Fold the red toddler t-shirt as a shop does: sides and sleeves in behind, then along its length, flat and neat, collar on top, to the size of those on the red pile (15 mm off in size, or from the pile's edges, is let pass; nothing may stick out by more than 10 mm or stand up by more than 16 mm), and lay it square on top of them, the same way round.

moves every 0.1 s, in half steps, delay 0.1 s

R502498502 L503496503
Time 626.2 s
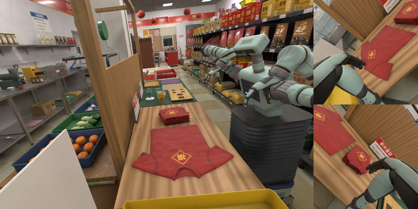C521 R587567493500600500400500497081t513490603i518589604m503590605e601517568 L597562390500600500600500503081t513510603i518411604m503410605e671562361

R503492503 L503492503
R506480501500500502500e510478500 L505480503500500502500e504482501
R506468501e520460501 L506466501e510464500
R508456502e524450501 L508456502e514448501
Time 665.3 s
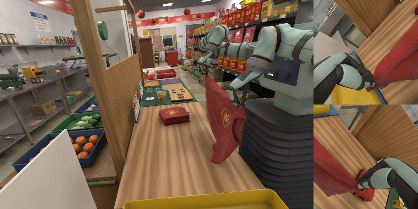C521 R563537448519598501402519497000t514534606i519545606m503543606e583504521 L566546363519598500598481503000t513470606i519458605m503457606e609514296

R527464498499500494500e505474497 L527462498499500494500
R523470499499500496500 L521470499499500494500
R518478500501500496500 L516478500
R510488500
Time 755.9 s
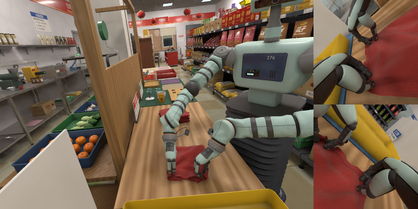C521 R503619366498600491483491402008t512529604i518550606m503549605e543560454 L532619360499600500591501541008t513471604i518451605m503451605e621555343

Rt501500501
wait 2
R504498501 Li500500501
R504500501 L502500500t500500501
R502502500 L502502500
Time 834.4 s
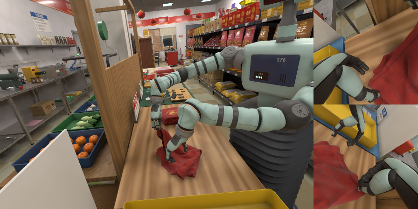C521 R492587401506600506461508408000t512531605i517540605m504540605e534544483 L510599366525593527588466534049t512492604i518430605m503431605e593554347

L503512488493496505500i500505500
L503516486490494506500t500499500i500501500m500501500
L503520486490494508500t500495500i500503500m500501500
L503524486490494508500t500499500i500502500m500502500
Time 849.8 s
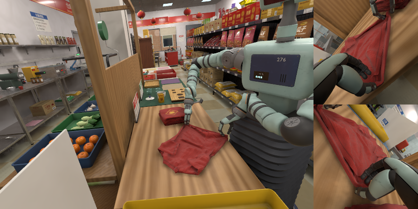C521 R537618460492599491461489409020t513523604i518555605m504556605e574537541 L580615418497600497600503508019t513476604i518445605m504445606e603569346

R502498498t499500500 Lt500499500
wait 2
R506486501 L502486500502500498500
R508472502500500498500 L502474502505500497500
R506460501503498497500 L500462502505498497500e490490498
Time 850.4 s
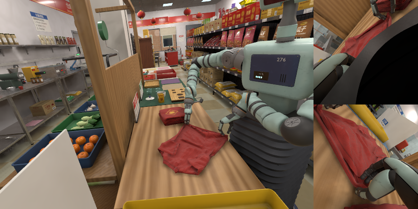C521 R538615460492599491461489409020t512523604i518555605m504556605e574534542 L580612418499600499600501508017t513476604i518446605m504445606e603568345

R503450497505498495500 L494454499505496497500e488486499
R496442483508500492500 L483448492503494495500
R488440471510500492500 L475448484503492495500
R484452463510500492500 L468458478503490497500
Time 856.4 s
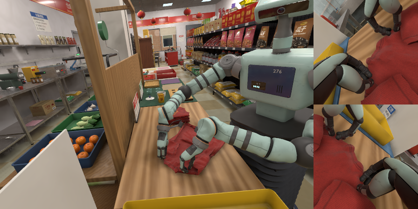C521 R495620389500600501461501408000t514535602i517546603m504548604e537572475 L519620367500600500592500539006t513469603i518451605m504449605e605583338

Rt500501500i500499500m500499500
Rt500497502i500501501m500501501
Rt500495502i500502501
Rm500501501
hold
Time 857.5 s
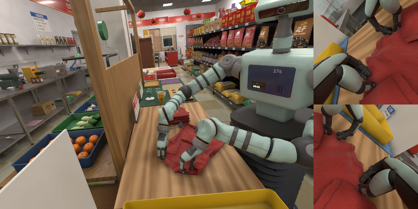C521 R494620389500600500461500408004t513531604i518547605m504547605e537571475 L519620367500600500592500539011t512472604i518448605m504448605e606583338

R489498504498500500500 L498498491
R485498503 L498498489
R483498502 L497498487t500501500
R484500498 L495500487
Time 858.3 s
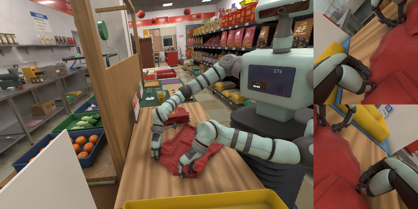C521 R487621389500600499461500408004t514531604i518548605m504547605e536570471 L517620362500600500592500539012t513473604i518449605m503448605e605581336

R485500494 L491500488i500499501
R485500493 L491500486
R486500491 L491500486
R486500489 L489500485
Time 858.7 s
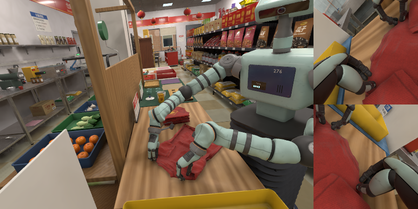C521 R483621388501600499461500408004t515531604i518548605m504547605e536569466 L514620359500600500592500539012t514473604i518449606m503448605e604579336

R489498487 L489500485t498500500
R491498488 L491500488
R492500488 L492500490
R494498490 L494500490i500498500
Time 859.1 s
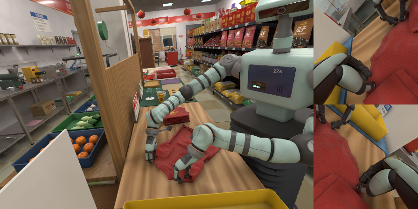C521 R481621385500600500461500408005t515531604i518548605m504547605e536568461 L511620356500600500592501539012t513473604i518449606m503448605e602578336

R497498493 Lt499500501
hold
hold
L502500498
hold
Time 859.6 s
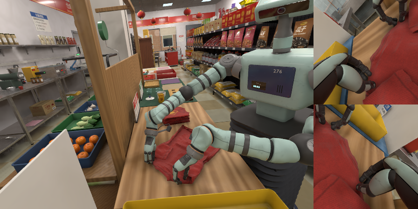C521 R480621384500600500461500408005t515531604i518548605m504547605e536567460 L511620356500600500592500539012t513473605i518448605m503448605e602577336

hold
R502492500502500500500t498497500i500502500m500502500 L502494498t498506499i500494500m501495500
R502482500502500498500t498491501i500508501m500508501 L502484498502500498500t498514499i500487500m501489500
R502468500502500498500t498486501i500514501m500515501 L502470500503500497500t499516499i500487500m500488500
R504454501505500497500t499487500i500513500m500514500 L504456501503500497500t501509500i500493500m500492500
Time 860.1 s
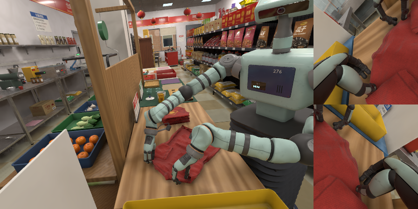C521 R480618384501600501461502408019t513523605i518556606m504555605e535566461 L511618355501600501592499539033t511483604i518437606m504439605e602576335

R506448510505498497500 L511448505505502497500t501502500
R512444521503492497500m500504500 L521446509505506497500t501499500i500501500
R518446531503486497500 L531448515505512497500
R522452540503484497500 L540454523503518497500
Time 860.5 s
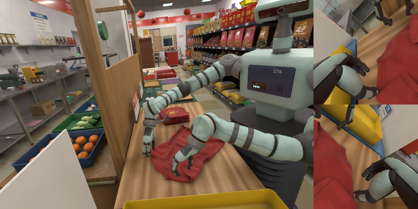C521 R482607388503600504466505406036t512515604i518564605m503564605e532561466 L515607357503600504594496534037t512486604i518436606m503436605e602575333

R525464545503482497500 L543464526503520497500
R527476545500480498500 L543474526500518498500
R529484546500478500500 L545484529498520500500
R530486546500478500500 L546488531498520500500e514506485
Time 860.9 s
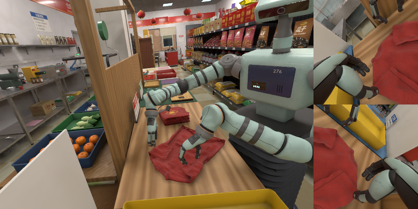C521 R487601398503600506480506402036t512515604i518564605m503564605e532561477 L524601363505600504598495520037t512486604i518436606m504436605e606577329

R532488548502478502500 L548488534497522497500
R533490551501476504500 L549490536497522497500
R535490551499476504500 L551490538496522499500
R539492554499476504500 L550492540496524499500
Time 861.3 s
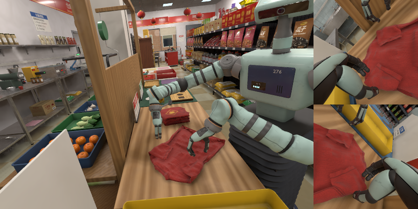C521 R493599409499600506497506400036t512515604i518564605m503564605e534561489 L534599371505600500600495504037t512486604i518436606m504436605e609579327

R539494554502476502500 L550492540496524499500
R537494552502476502500 L550494540496522499500
R538496550500476502500 L550496540498522500500
R538498550500476500500 L549496538498522500500
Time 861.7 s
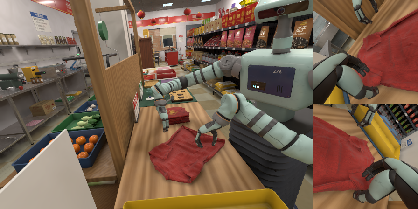C521 R501598420495600505515506401036t512515604i518564605m503564605e538560501 L545599380505600496599495487037t512486604i518436606m504436605e611581326

R538498550500476500500 L547498537500522498500
R538500548500478500500 L547500537500522498500
R539504546502478498500 L547502537500520498500
R539504546502478498500 L546504539500520498500
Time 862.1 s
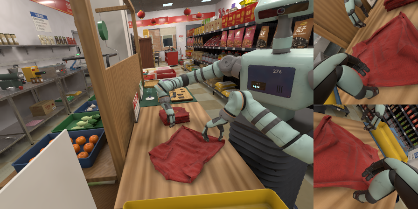C521 R510599432493600505533507406036t512515604i518564605m503564605e543559510 L556599390505600494595494469037t512486604i518436606m504436605e613582327

R537506545504478499500 L544506539501520496500
R539508546504478499500 L544506539499520496500
R537510543504480499500 L542508538499520496500
R534510539504482501500 L539508536501518496500e505514515
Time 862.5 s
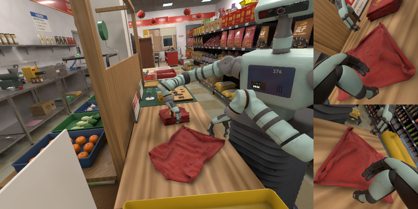C521 R518601442492600506548509413036t512515604i518564605m503564605e547557518 L565601398506600493589491455037t512486604i518436606m504436605e613584329

R530506531502486500500 L533506528501514496500
R524504522502490498500 L524506520500510498500
R514502511502492498500 L514502511500506498500
R505500503 L507500504
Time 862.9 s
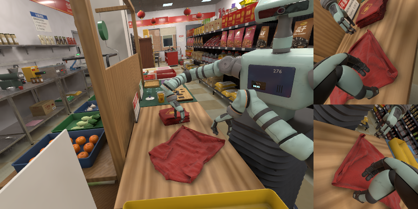C521 R522603447492599507554510416036t512515604i518564605m503564605e550556522 L569603402508599493586490450037t512486604i518436606m504436605e613586331

R502498500
hold
Rt500501500i500499500m500499500 Li500501500m500501500
R505498497t500506500i500495500m500495500 L500498500t500495500i500505500m500505500
R504498491 L494498501502500502500i500506500
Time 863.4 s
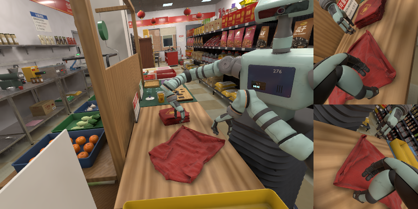C521 R522603447492599507554510416035t512516604i518563605m503563605e550556522 L569603402508599493586489449036t512486604i518436606m504436605e613586331

R504500484498500498500i500495500m500495500 L490500500i500506500m500505500
R504504481i500498500m500499500 L485504501503500503500t500496500m500504500
R507506479498500498500t501508498i500494499m500497499 L481508502t500499500m500501500
R507506477498500498500t500502500i500498500m500499500 L479508501503502505500t501494499i500505499m500502499
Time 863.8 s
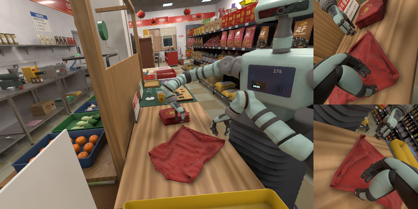C521 R522604443494600506554508416023t513522604i518557605m504558605e549558519 L565604403506600494586492449025t513480604i518443606m504442605e614587332

R508508475497500497500t501508498i500494499m500496499 L477508501t500498500i500501500m500501500
R506510475t500497501i500501500m500501500 L479510501503500503500t500496499i500503499m500502499
R506512475m500500501 L481510502t501491498i500506498m500504499
R507510477498500500500m500501501 L481512502502500502500t500501500i500498500m500500501
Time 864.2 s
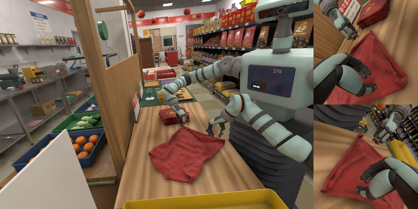C521 R523607438495600505554506416018t513525604i518554605m504557605e547562515 L560607403504600496585494448019t513476604i518446605m504444605e614588333

R507510477 L479512501m500499501
R507512477 L481512504
R507516477500502500500 L481514502m500499500
R505516477 L479516501t500501501
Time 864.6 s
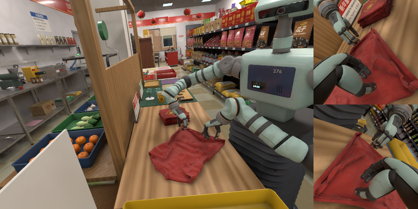C521 R524610433496600504554505416022t513522605i518556605m504557606e546565512 L555610404504600496585495448021t513477604i518444605m504444605e613588335

R505516477500500500500 L479518501
R507518479 L483518502
R507518485 L489518504
R510518494 L497518505
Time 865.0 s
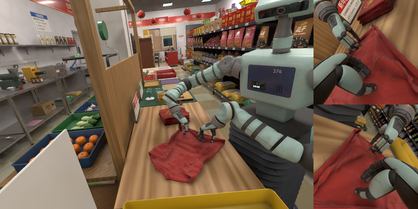C521 R525615428496600504554505416022t513522605i518556605m504557606e546569508 L551615404504600496585495448022t513478605i518444605m504443605e612589337

R514516501 L504518511
R519514506 L511516517
R522510513 L514510520
R523502516 L516502520
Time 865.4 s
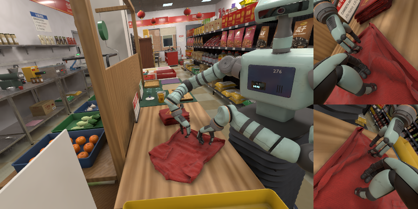C521 R528619430496600504554505416022t513522605i518556605m504557606e548571510 L551619408504600496585495448022t513478605i518444605m504443605e613591340

R523498518 L520498519
R520498519 L522498519
R520498521 L522496519
R522498521 L522496519
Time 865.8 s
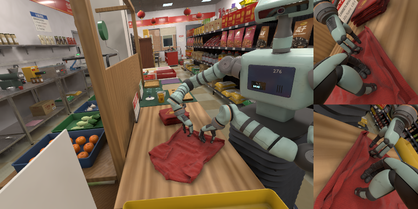C521 R532619434496600504554505416022t513522605i518556605m504557606e551569515 L556619412503600496585495448022t513478605i518444605m504443605e614592342

R522496521 L522498519
R522496519 L522498519
R522498519 L522496519
R520498519 L522498519
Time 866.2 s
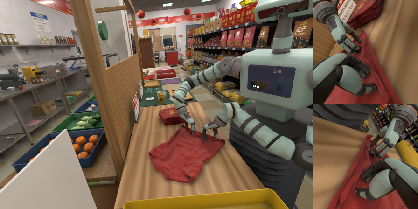C521 R536619438496600504554505416022t513522605i518556605m504557606e555568520 L559619416503600496585495448022t513478605i518444605m504443605e615594345

R518498519 L521498517
R518496519e515500516 L519496517
R515498514 L517498514
R512498509 L514498509
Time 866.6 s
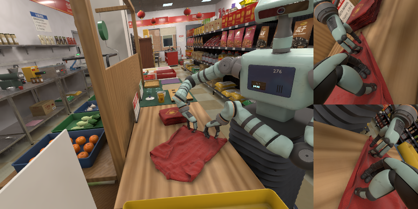C521 R540619442496600504554505416022t513522605i518556605m504557606e558567524 L563619420503600496585495448022t513478605i518444605m504443605e616596347

R507496506
L504498501
hold
hold
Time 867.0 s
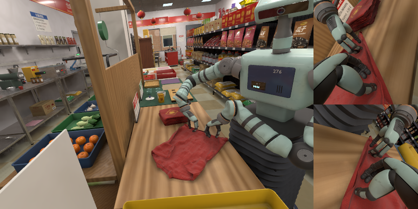C521 R541619443496600504554505416022t513522605i518556605m504557606e558566525 L564620421504600496585495448022t513478605i518444605m504443605e616596348

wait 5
Li500500501
hold
hold
hold
Li500499500
hold
hold
hold
R504500499 Li500499499
R504502501
R502502500
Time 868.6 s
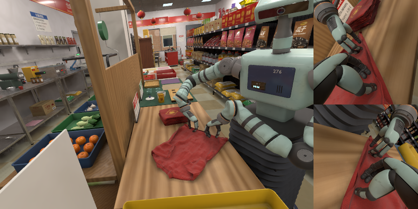C521 R541620443496600504554505416022t513522605i518556605m504557606e558567525 L564620421504600496585495448022t513478605i518443605m504443605e616596348

R502502498
Li500500501
Ri500501501
Li500501500
R502500500i500502501
hold
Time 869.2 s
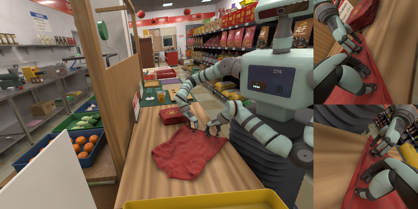C521 R541620443496600504554505416022t513522605i517555605m504557605e559567524 L564620421504600496585495448022t513478605i518444605m504443605e616596348

L504498501
L505498503
Ri501503500 L507498504
R500502500 L511498507
R500502500500498500500 L514498509
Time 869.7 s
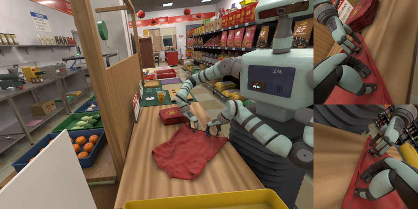C521 R541620443496600504554505416022t513522605i518556605m504556605e558567524 L566620422503600496585495448022t513478605i518444605m504443605e616597349

Ri500503501 L516498512500498498500
L517498514
R502502500m499500500 L516498512500500500500
Ri500503501 L512498509i500500501
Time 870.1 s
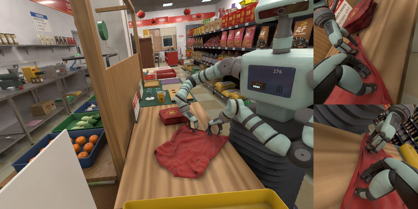C521 R541620443497600503555504416022t513522605i518556605m503557605e558567524 L569620425504600497586495449022t513478605i518443605m504443605e617598351

L507502504
L504502501
hold
Ri500504501m500501500
hold
Rm501501500 Li501500500
R502498500t500496500i500508500m501504500 L504500499t500503500i501497499m500497500
R500490500502500502500t500491500i500515500m501510500 L504490499t500508500i501490499m500490500
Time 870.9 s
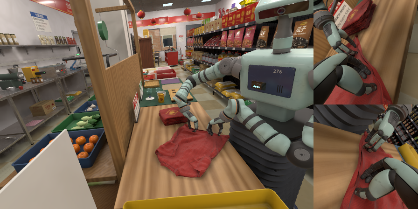C521 R541620444497600503555505416027t513520605i518560606m504559605e558567524 L570620426504600497586495449024t513479605i518442605m504442605e618598351

R500478498t500492500i500515499m500511500 L504480499t500512500i501485499m500488500
R501464496502502502500i500507499m500506500 L504470499500502500500t500509500
R497456493i500498500m500501500 L505468497i499496500m500496500
R491454486i500495500m500498500 L506472493
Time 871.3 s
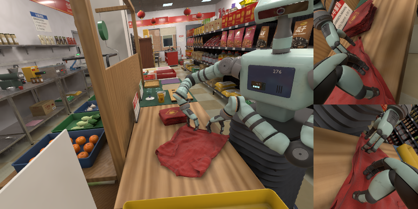C521 R540614443495600504554506416042t513514605i518570605m504567605e556563525 L570615426504600497585495448046t513489605i519429605m503432605e616597352

R483456476498500498500 L508478492
R477458464i500498500 L510482490
R471460456498500498500 L513484489
R468464450497500497500 L513486487
